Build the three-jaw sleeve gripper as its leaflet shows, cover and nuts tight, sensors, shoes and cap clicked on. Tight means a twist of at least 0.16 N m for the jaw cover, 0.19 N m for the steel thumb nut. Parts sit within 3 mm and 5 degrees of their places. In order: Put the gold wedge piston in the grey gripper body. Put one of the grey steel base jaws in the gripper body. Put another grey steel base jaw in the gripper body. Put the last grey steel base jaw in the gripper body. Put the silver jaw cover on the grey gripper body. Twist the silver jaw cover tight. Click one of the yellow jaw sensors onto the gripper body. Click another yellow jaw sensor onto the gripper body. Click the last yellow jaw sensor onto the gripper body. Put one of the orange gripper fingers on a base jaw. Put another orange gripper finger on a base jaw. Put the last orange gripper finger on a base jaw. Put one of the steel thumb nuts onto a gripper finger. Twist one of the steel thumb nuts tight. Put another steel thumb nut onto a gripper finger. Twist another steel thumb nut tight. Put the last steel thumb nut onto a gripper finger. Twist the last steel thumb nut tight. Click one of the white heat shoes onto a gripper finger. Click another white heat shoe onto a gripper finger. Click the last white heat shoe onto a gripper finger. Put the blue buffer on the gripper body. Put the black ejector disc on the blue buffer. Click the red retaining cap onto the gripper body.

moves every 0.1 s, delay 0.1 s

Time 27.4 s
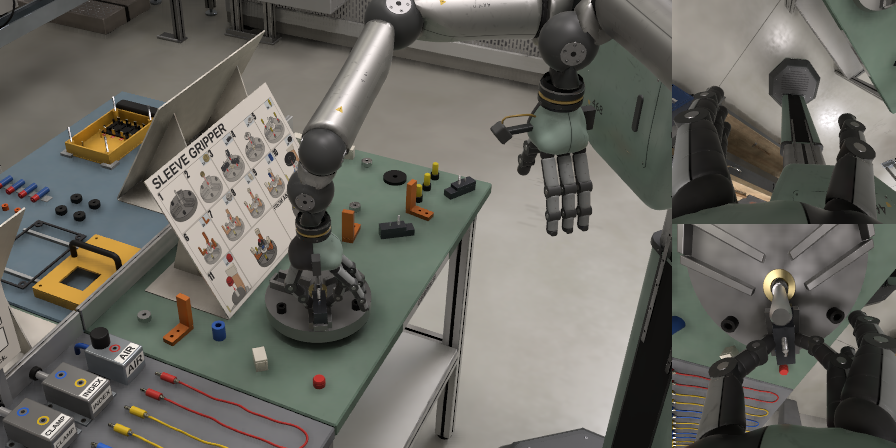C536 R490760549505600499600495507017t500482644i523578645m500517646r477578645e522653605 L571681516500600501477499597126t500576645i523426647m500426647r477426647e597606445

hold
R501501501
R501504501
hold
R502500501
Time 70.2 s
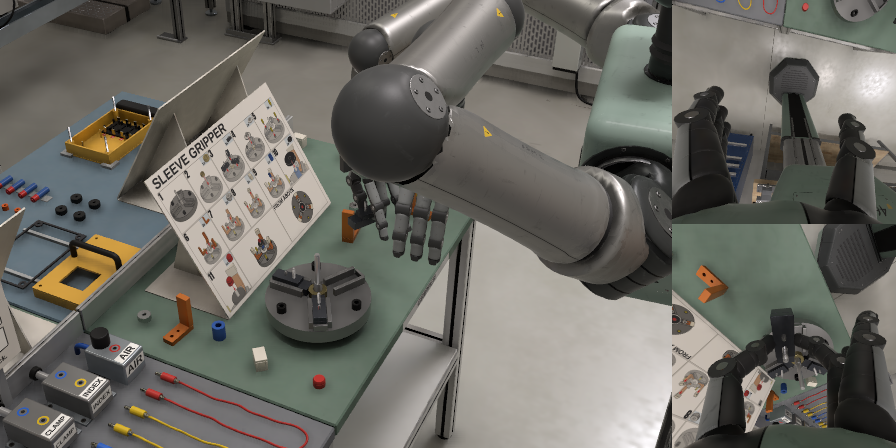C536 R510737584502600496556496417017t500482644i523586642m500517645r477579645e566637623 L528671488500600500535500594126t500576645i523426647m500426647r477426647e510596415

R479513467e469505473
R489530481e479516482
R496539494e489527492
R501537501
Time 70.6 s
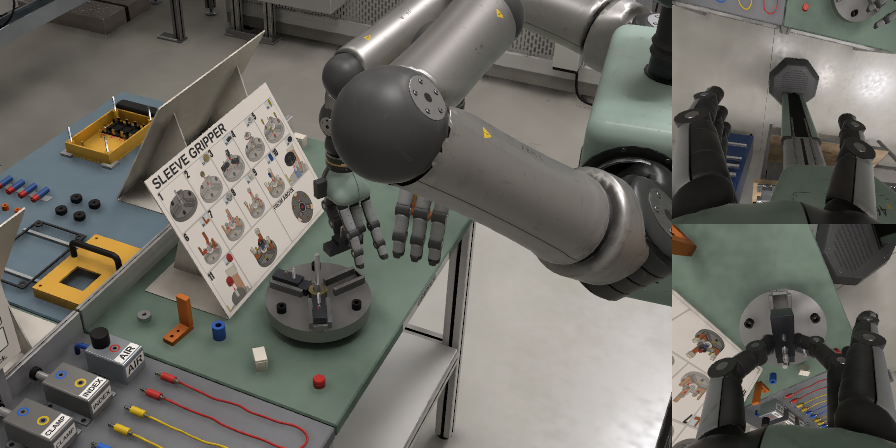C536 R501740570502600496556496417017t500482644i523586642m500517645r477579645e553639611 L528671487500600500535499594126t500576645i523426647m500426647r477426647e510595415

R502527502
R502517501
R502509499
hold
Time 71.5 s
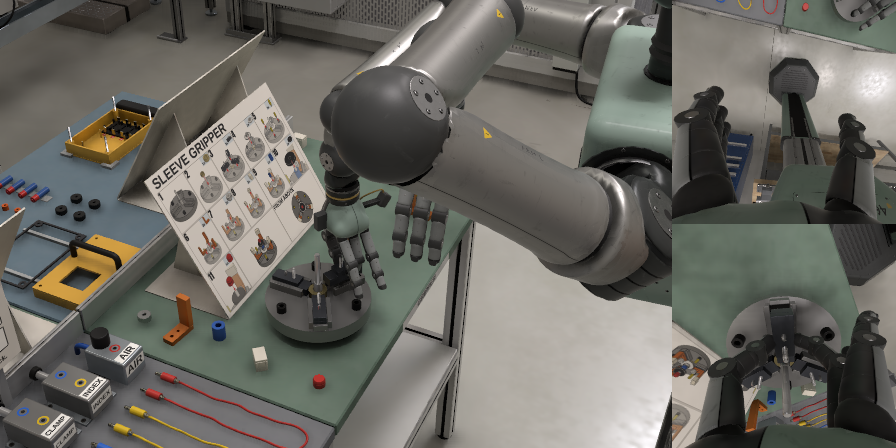C536 R501757569502600496556496417017t500482644i523586642m500517645r477579645e551648610 L528671488500600500535500594126t500576645i523426647m500426647r477426647e510596415

R502498500
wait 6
R500500501
R499502502499500499500
R500503501
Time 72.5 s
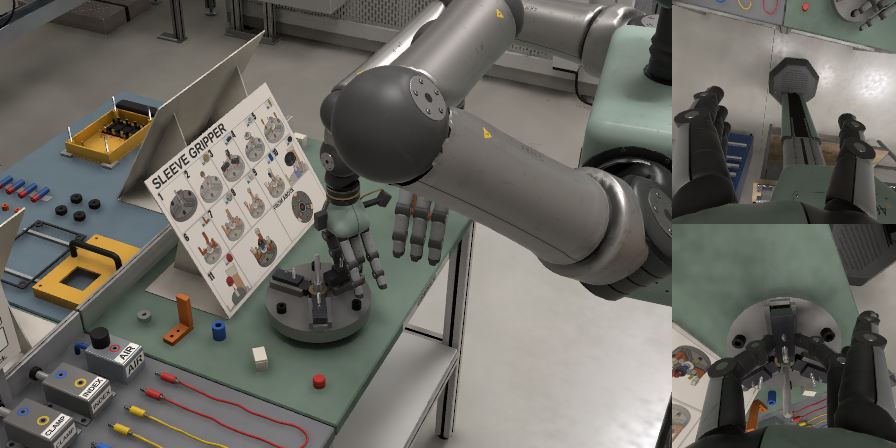C536 R501757570502600496556496417017t500482644i523587642m500517645r477579645e551649610 L528671488500600500535500594126t500576645i523426647m500426647r477426647e510596415

R501503500
R502503500
R501503499
hold
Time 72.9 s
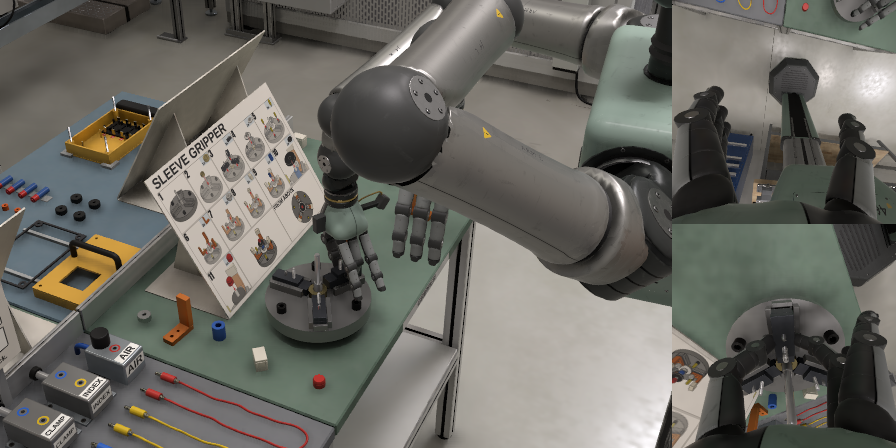C536 R500759570503600495555494417017t500482644i523587642m500517645r477579645e551650610 L528671488500600500535500594126t500576645i523426647m500426647r477426647e510596415

R501499500
hold
hold
R501501500
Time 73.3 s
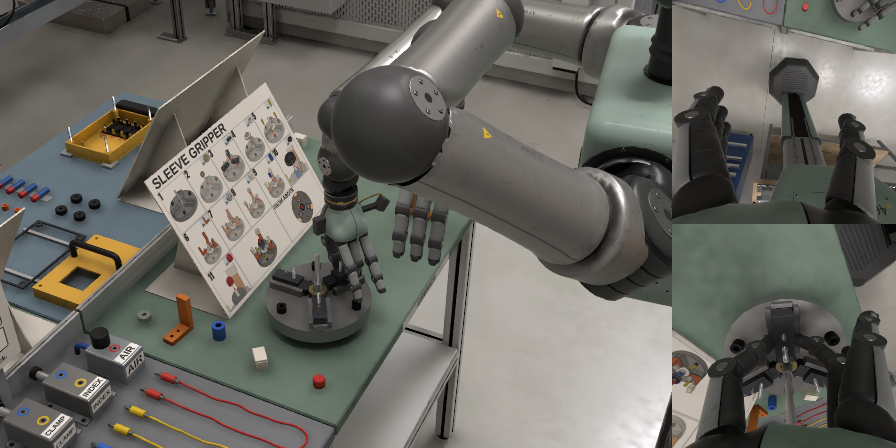C536 R500760570503600495555494417017t500482644i523587642m500517646r477579645e551650610 L528671488500600500535500594126t500576645i523426647m500426647r477426647e510596415

R501504500
R501503500
hold
hold
R501501500t500512495i500501499m500481492
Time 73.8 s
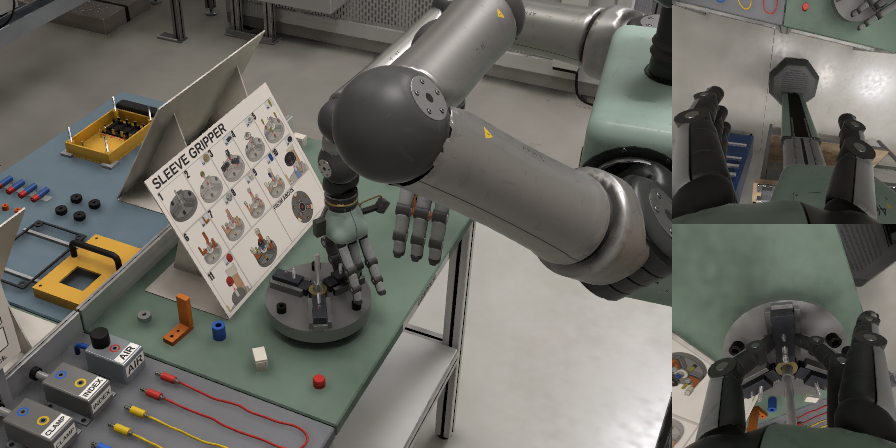C536 R500761570503600495555494417017t500482644i523587642m500517645r477579645e551651609 L528671488500600500535500594126t500576645i523426647m500426647r477426647e510596415

R501501500500501500500t500501500i500501500m500499500
R501500500t500499500m500501500
R501500500500499500500i500501499
R501499499t500500499m500501500
Rt500499500m500501500r500502499
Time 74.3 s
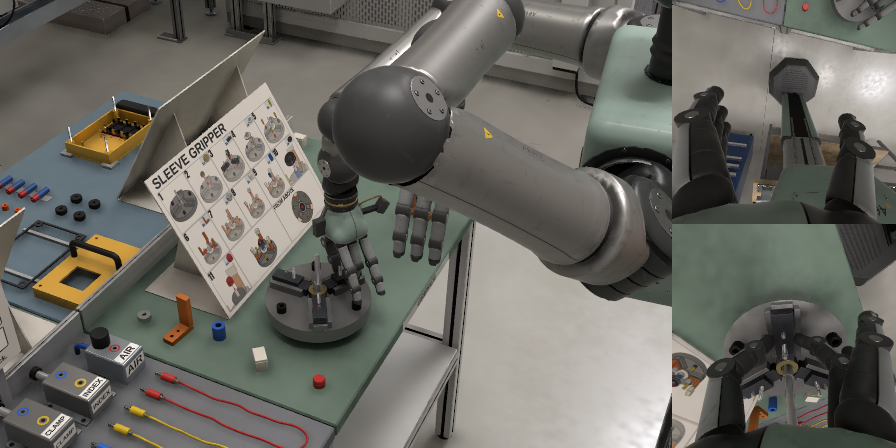C536 R500761570503600495555494417021t500480644i523586642m500519646r477579645e551651609 L528671488500600500535500594126t500576645i523426647m500426647r477426647e510596415

Rt500495500m500505500r500503499
R502499500t500493501i500509494m500506501r500513493
Ri500512491m500506501r500516489
Ri500511492m500503501r500514490
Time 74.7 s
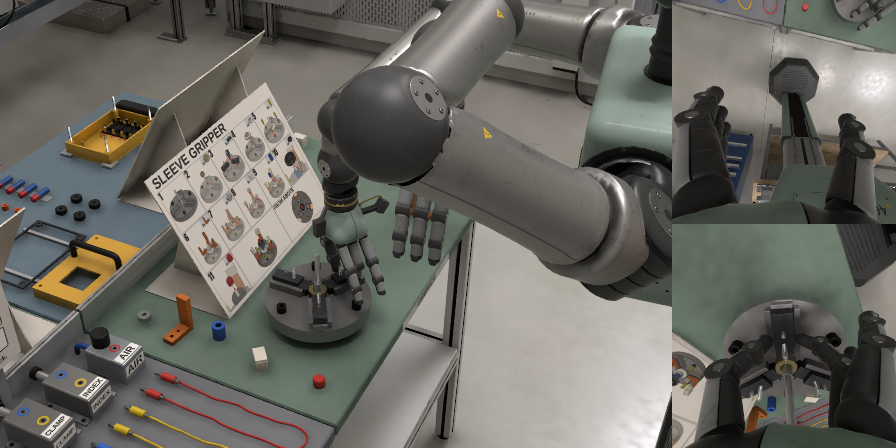C536 R500761570503600495556494417029t500476644i523588640m500523646r477584643e551651609 L528671488500600500535500594126t500576645i523426647m500426647r477426647e510596415

R501497500i500509493m500501500r500507495
R501487501i500506495r500506496
R502476505
R505471521501500500500r500504496
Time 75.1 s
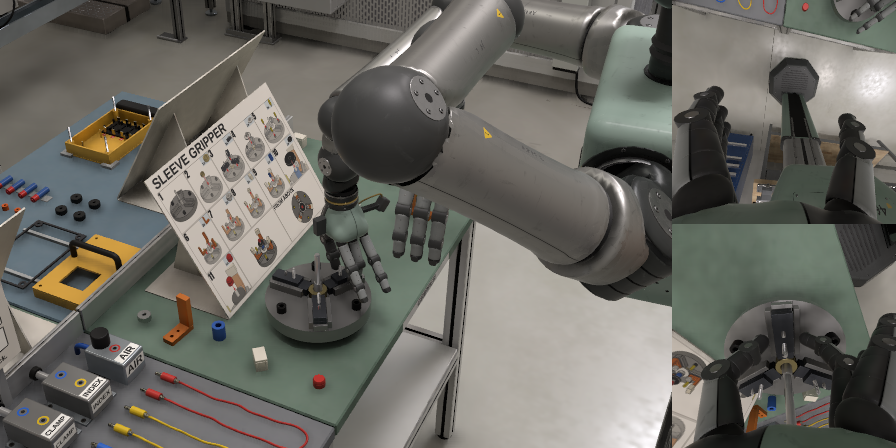C536 R500759570503600495556494417035t500473645i523601631m500525647r477596635e551650610 L528671488500600500535500594126t500576645i523426647m500426647r477426647e510596415

R509472538501500500500i500502498
R511475549501500501500r500506494e525482522
R512479553502500501500r500506495e525483520
R510483545
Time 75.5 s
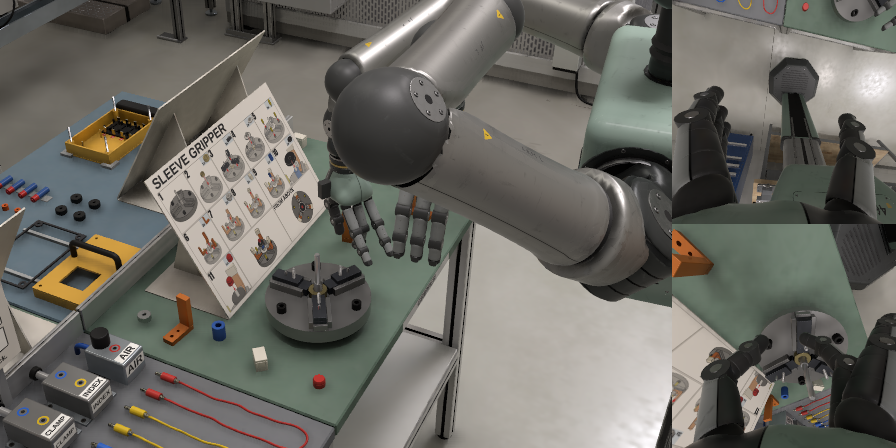C536 R502749582502600496556496417035t500473645i523601631m500525646r477596635e560642618 L528671487500600501535499594126t500576645i523426647m500426647r477426647e510596415

R507487532501500501500r500503497
R503493517r500502498
hold
R501499499
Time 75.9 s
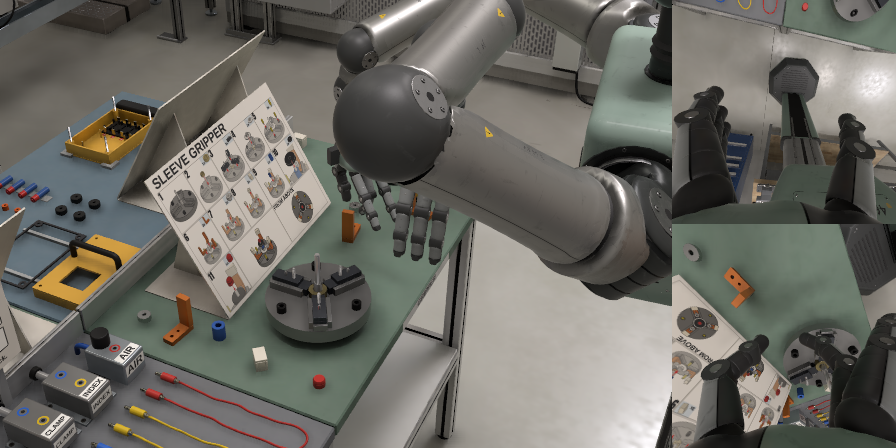C536 R506742599500600498556498417035t500473645i523601631m500525646r477601631e568638624 L528671488500600500535500594126t500576645i523426647m500426647r477426647e510596415

Rr500501499
B500499501
B499494507
B498483519
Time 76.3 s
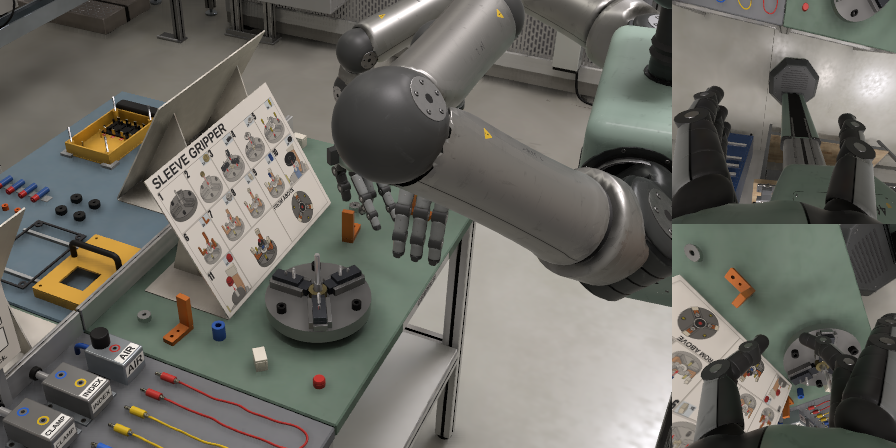C536 R506742599500600498556498417035t500473645i523601631m500525646r477602629e568638624 L528671488500600500535500594126t500576645i523426647m500426647r477426647e510596415

B498471533
B497460546
B496451555
B496444563
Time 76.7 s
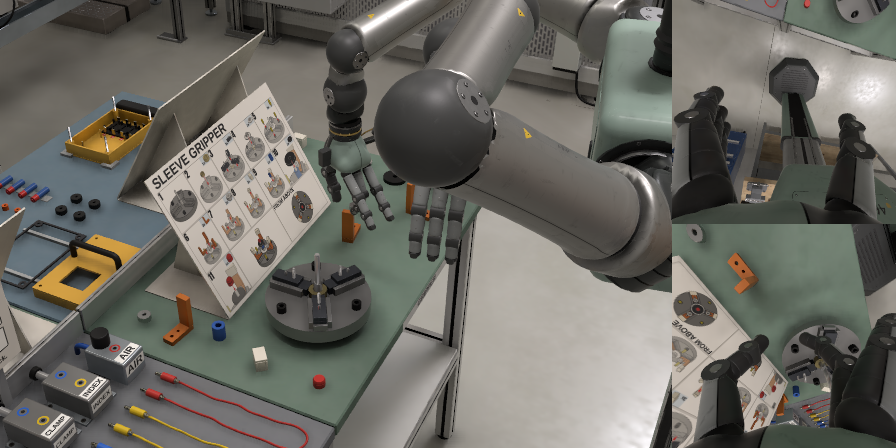C536 R501742599501600498564498423035t500473645i523601631m500525646r477602629e560638630 L533671489500600501526499597126t500576645i523426647m500426647r477426647e522596416

B497440568
B497439570
B497440569
B497443565
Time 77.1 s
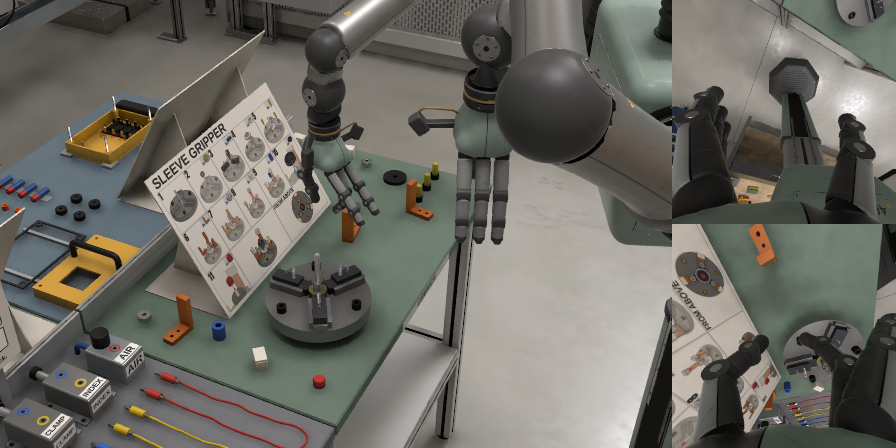C536 R491742599501600498578498437035t500473645i523601631m500525646r477602629e543638640 L545671499500600500506500600126t500576645i523426647m500426647r477426647e548596424

B497449558
B497457549
B498466539
B498478526
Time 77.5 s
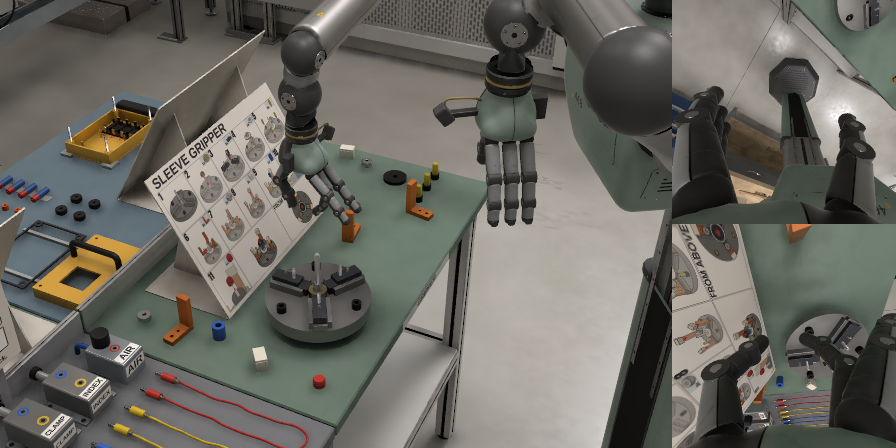C536 R481742597501600498588498452035t500473645i523601631m500525646r477602629e525638647 L552671508500600500488500599126t500576645i523426647m500426647r477426647e570596434

B499490512
hold
hold
hold
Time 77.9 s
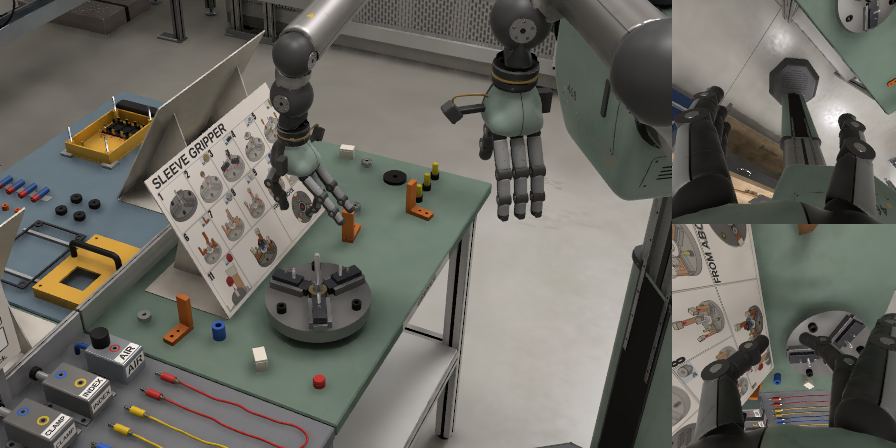C536 R479742596501600498590498456035t500473645i523601631m500525646r477602629e520638647 L554671510500600500483500599126t500576645i523426647m500426647r477426647e575596437

hold
hold
R511494509500497500500
R522490517500494500500
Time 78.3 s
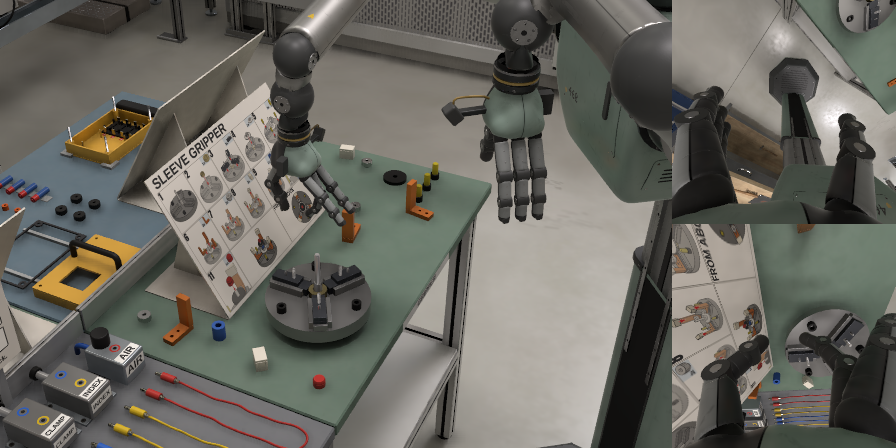C536 R479742595501600499590498456035t500473645i523601631m500525646r477602629e520638648 L554671510500600501483500599126t500576645i523426647m500426647r477426647e575596438

R533494528500492500500
R542501538500489500500t500498500m500502500
R542506543500488500500t500496500m500504500
R540510546500488499500
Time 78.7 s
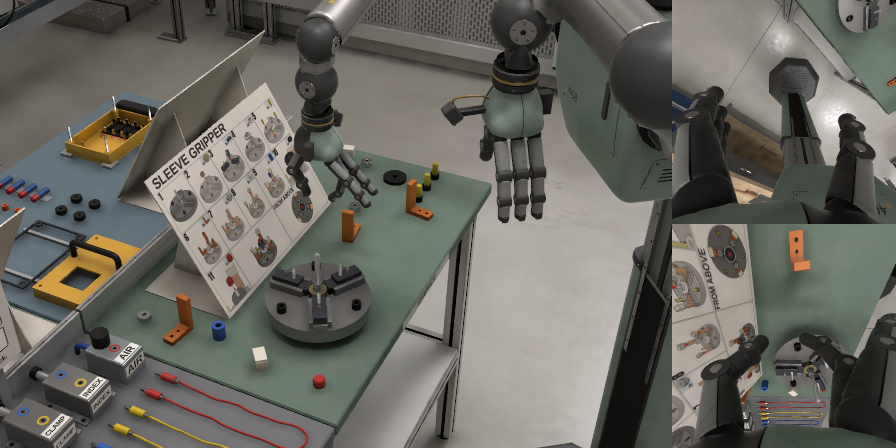C536 R489740605501600499594499465035t500473645i523601631m500526646r477602629e529637662 L554671510500600501483499599126t500576645i523426647m500426647r477426647e575596438

R536511548500488499500
R532510551500488499500e543507537
R525509553500488500500
R518509554500488500500
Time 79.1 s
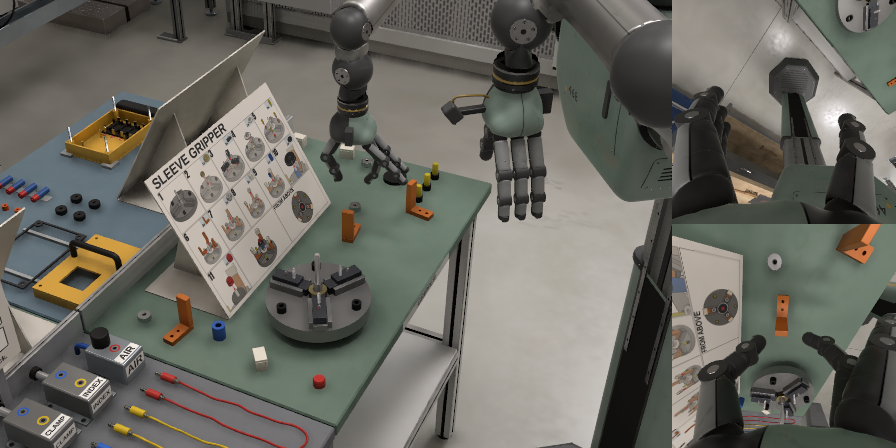C536 R507745628501600498599498486042t500469645i523601631m500529646r477602629e548641680 L554671510500600500483500599126t500576645i523426647m500426647r477426647e575596438

R507510557501488499500
R496509558501488500500
R485509556501488500500
R475509551501488500500e497506499 Le499501500
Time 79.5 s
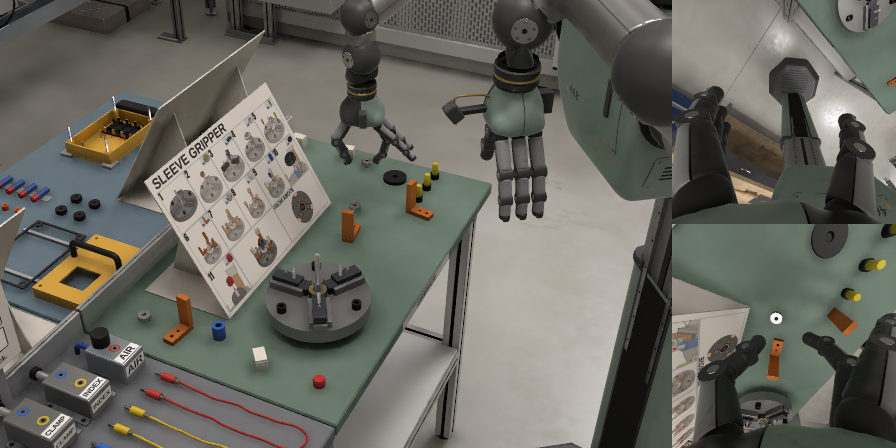C536 R510749653501600498600499504042t500469645i523601631m500529646r477603629e564645690 L554671510500600500483500599126t500576645i523426647m500426647r477426647e575596438

R467509545501488500500
R463509541500488500500
R458508538500488501500
R456509535501488501500
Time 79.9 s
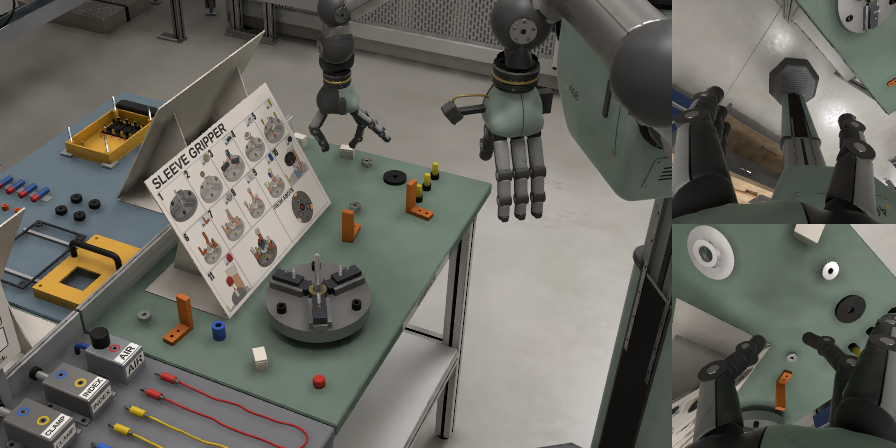C536 R496754674502600498598498522042t500469645i523601631m500529646r477603629e558647687 L554671510500600500483500599126t500576645i523426647m500426647r477426647e575596438

R456510530501489501500
R460512524501491501500
R465514518501492501500
R474516512501494501500
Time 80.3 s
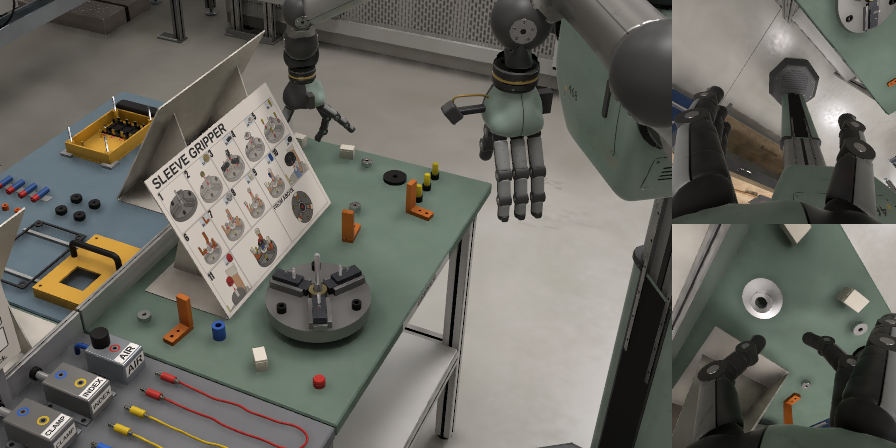C536 R477760688502600498593499537043t500469645i523601631m500529646r477603629e540651674 L554671510500600500483500599126t500576645i523426647m500426647r477426647e575596438

R486514507501496501500
R496509502
R501504500
R502501499
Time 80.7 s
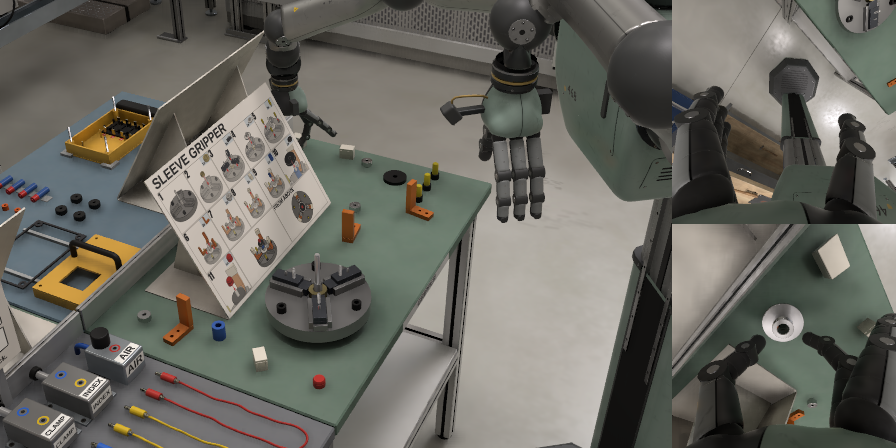C536 R470766692502600499590499543043t500469645i523601631m500529646r477603629e530660663 L554671510500600500483500599126t500576645i523426647m500426647r477426647e575596438

hold
hold
hold
hold
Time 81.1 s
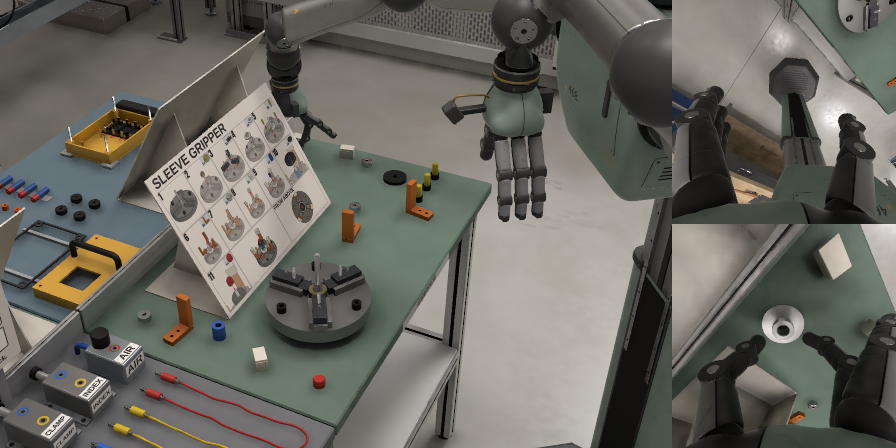C536 R470767692502600499590499543043t500469645i523601631m500529646r477603629e530660662 L554671510500600500483500599126t500576645i523426647m500426647r477426647e575596438

hold
R502498498
hold
R502498498
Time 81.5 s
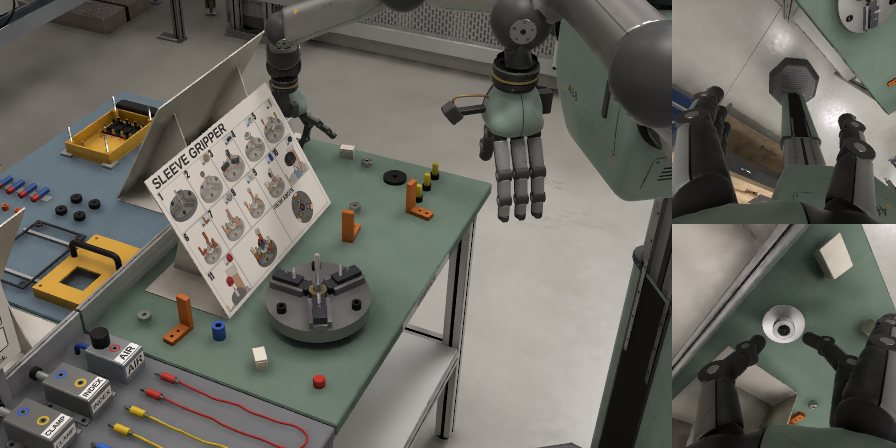C536 R470767692502600499590499543043t500469645i523601631m500529646r477603629e530660663 L554671510500600500483500599126t500576645i523426647m500426647r477426647e575596438

hold
R502498499
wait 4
R502505499501500501500
R502511498
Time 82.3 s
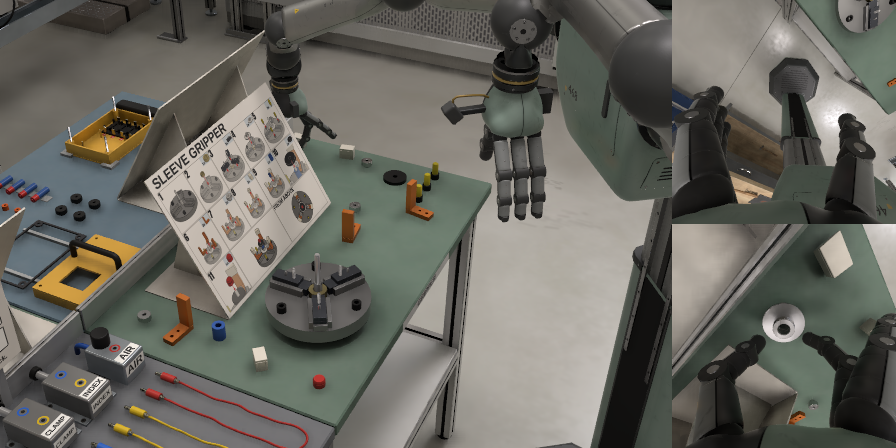C536 R470767691502600499590499543043t500469645i523601631m500529646r477603629e531660663 L554671510500600500483500599126t500576645i523426647m500426647r477426647e575596438

R502513498
R501511498
R501509499
R502506499t500502500i500502498m500498500
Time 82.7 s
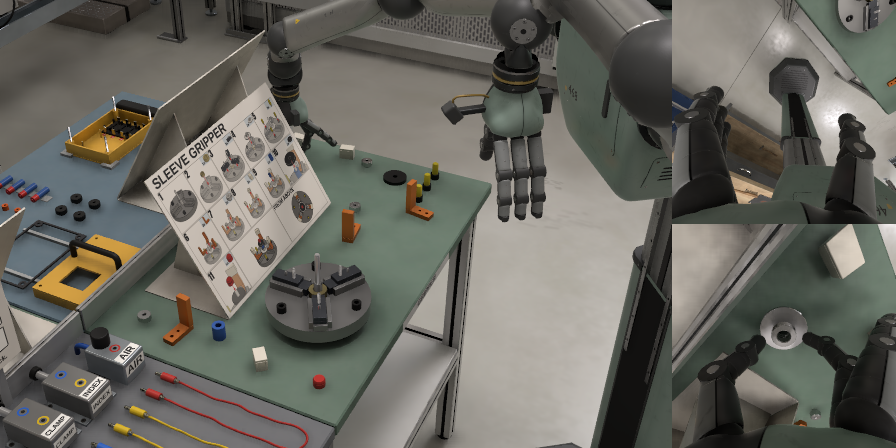C536 R470773691501600500590499543043t500469645i523601631m500529646r477603629e530664661 L554671510500600500483500599126t500576645i523426647m500426647r477426647e575596438

R502503499t500505500m500495500
R501501498500501501500t500508500m500492500
Rt500507500
R502498499500500500500t500504499i500502498m500493498r500499501
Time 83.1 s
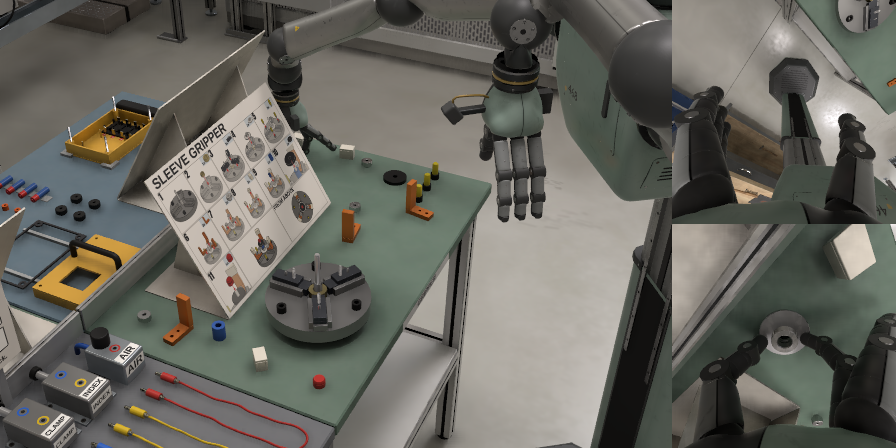C536 R470775691501600499591500542035t500473645i523600631m500525647r477603629e530666660 L554671510500600500483500599126t500576645i523426647m500426647r477426647e575596438

Rt500509497i500499501m500485495r500495505
Rt500514495i500496503m500478491r500494505
Rt500515495i500494505m500478492r500494505
Rt500516495i500493505r500494505
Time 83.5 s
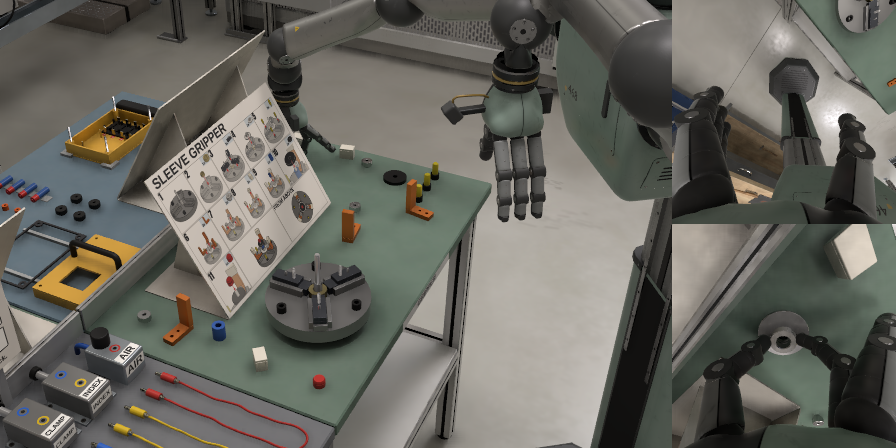C536 R470775691501600499591500542026t500476644i523598633m500520645r477599632e529666659 L554671510500600500483500599126t500576645i523426647m500426647r477426647e575596438

Ri500493505r500494505
R502494499t500510497i500494504m500486496r500493505
R505490499500499500500t500506499i500494504m500491498
R516483496500496500500i500495503e516482527
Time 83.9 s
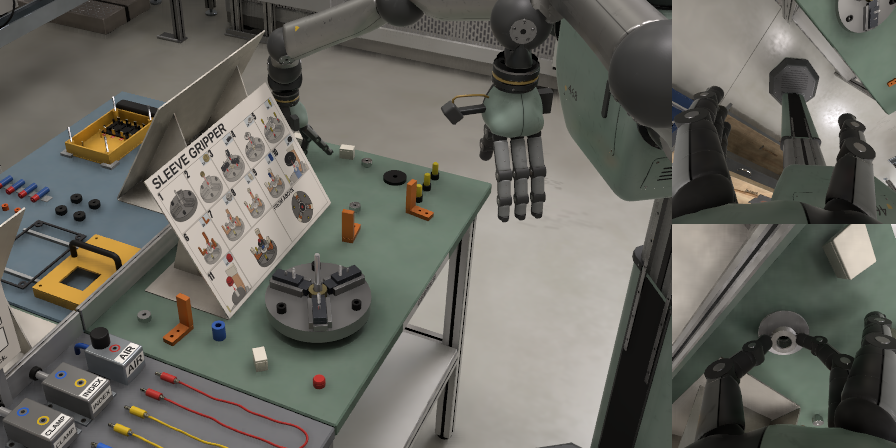C536 R470774691501600499591500542026t500478644i523590639m500521646r477592638e530666660 L554671510500600500483500599126t500576645i523426647m500426647r477426647e575596438

R528476492500493500500i500496502m500490497r500496502e530475542
R536474488500490500500t500509497m500486495r500496502e539476544
R543478482499488499500t500510496i500497501m500484494r500496502e543483538
R548483476499486499500t500512496i500496502m500481493r500495502e544488533
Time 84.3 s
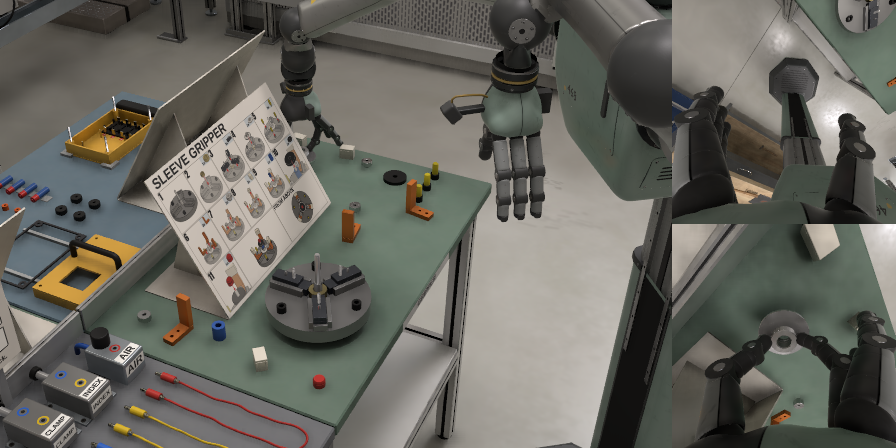C536 R479766689500600500586500551026t500477645i523585642m500521646r477586641e542656676 L554671510500600500483500599126t500576645i523426647m500426647r477426647e575596438

R548484470499484499500t500514495i500496502m500478492r500495502e541488526
R546486464499483499500i500496502m500477491r500495502
R543487458499483499500t500514495r500496502
R538486453499484500500i500497501
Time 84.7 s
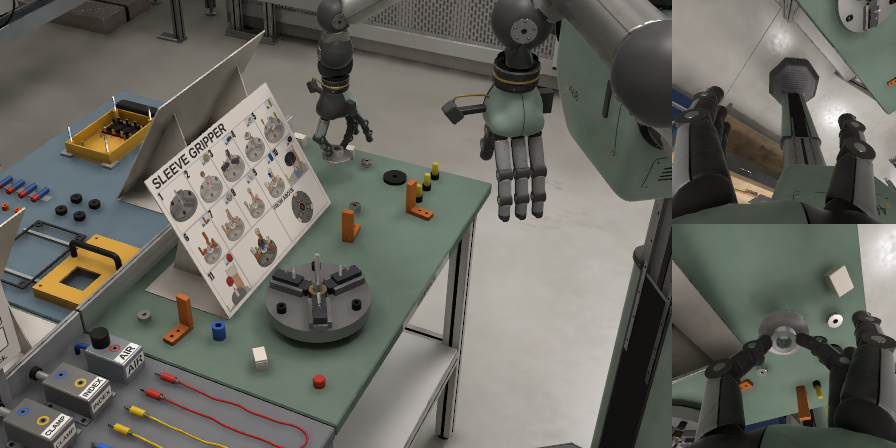C536 R499759677501600500572500570025t500478644i523581644m500521646r477580644e562651689 L554671510500600500483500599126t500576645i523426647m500426647r477426647e575596437

R530485449499484499500
R522485445499483499500
R514485442499483499500
R509485440499483499500e471496488
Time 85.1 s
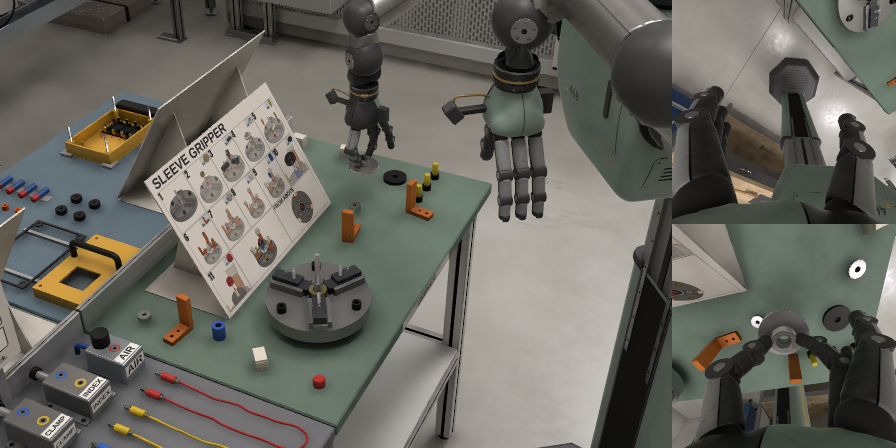C536 R512752655500600500552500585025t500478644i523578645m500521646r477578645e567650691 L554671510500600500483500599126t500576645i523426647m500426647r477426647e575596438

R502485440500483499500e461493482
R497484439500483500500
R493484440499483500500
R490485441499484500500e453491465 Le499500501
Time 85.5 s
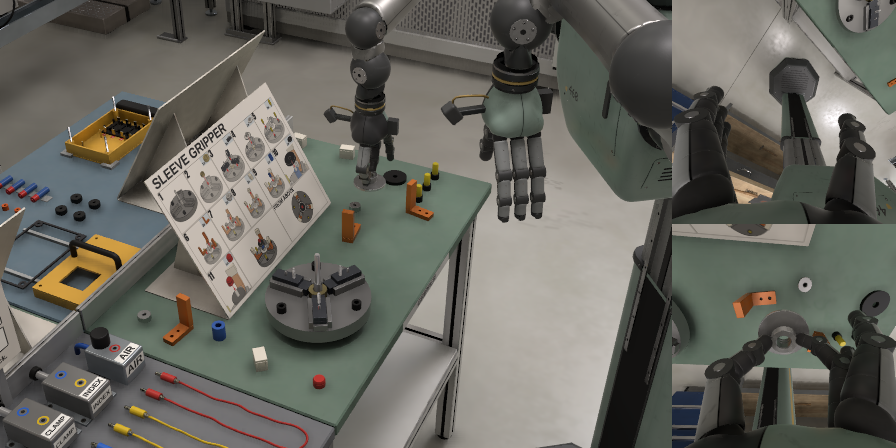C536 R514746629501600500528500596025t500478644i523577645m500521646r477578645e552648684 L554671510500600500483500599126t500576645i523426647m500426647r477426647e575596438

R486485441500484500500e451483458
R483484442499483500500e455481453
R481484443499483499500e460482451
R480484444499483500500e465479447
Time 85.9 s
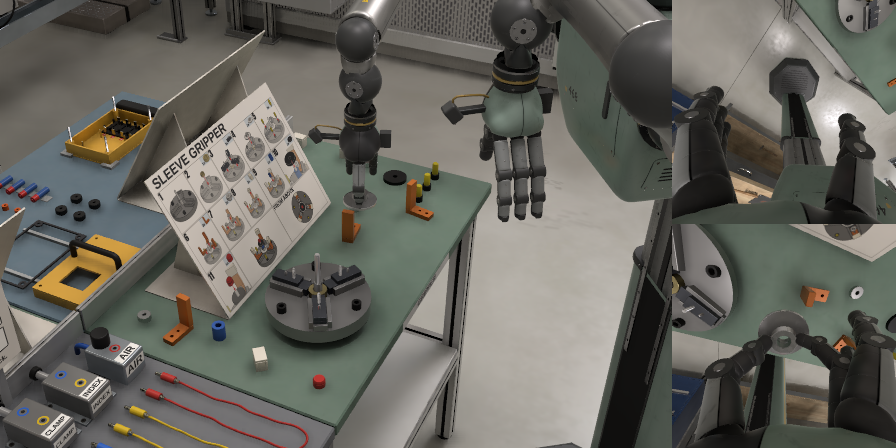C536 R508740604501600499503501600025t500478644i523577645m500521646r477578645e533642667 L554671510500600500483500599126t500576645i523426647m500426647r477426647e575596438

R479484445500483501500e470479447
R478485446500483501500e475485446
R476488446499483500500e479491446
R476495451499485500500
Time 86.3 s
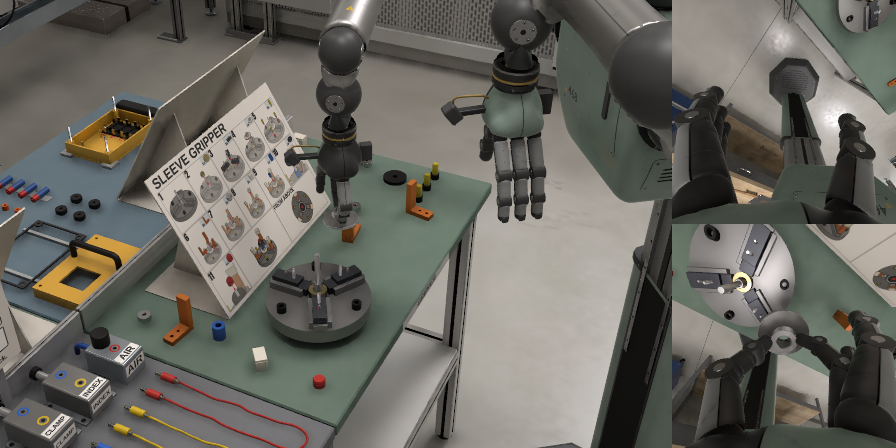C536 R498734580501600500478501597025t500478644i523577645m500521646r477578645e519633644 L554671510500600500483500599126t500576645i523426647m500426647r477426647e575596438

R481503461499488501500
R488509475500492501500
R495510490
R500507499t500512496m500483494
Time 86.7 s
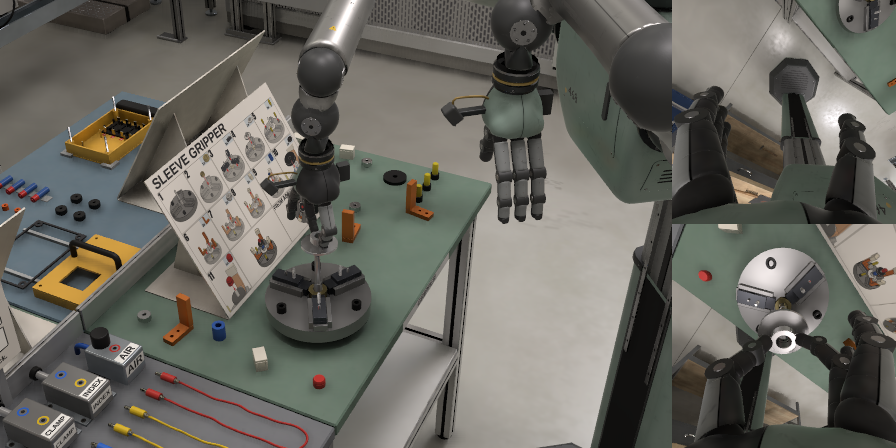C536 R489735563502600500460501592025t500478644i523577645m500520646r477578645e514634626 L554671509500600501483500599126t500576645i523426647m500426647r477426647e575596438

Rt500511496
Rt500513496m500481493
Rt500514495m500478492
Rm500478491
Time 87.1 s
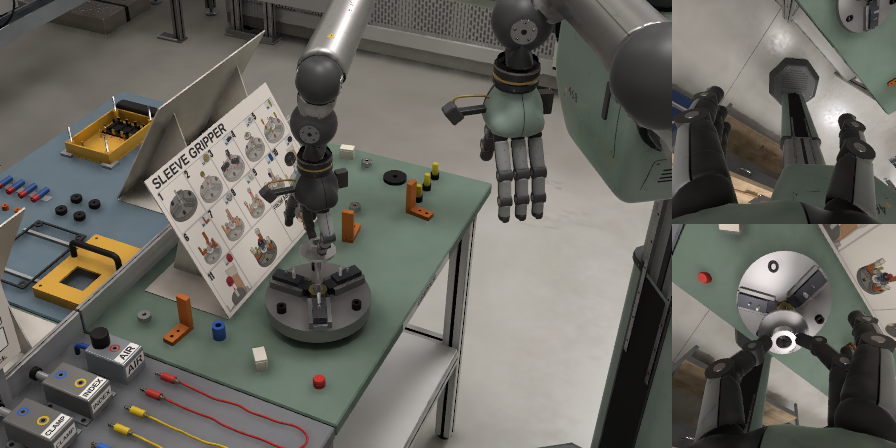C536 R489737562501600499460501592025t500478644i523577645m500520646r477578645e513635625 L554671510500600500483500599126t500576645i523426647m500426647r477426647e575596438

hold
hold
R501500501
R501500502
